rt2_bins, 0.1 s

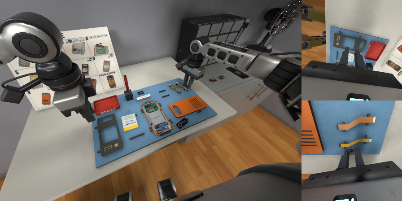R 522 -337 23, 0 0 -100, 93 37 0, 18. L 348 107 140, 0 0 -100, 99 15 0, 19. Base. Head -15 47. Camera 117 -20 410, 65 -17 -74, -26 -97 0

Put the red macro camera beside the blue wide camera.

0 128 128 128 128 128 128 223 128 128 128 128 128 128 212 128 128 128 128 128
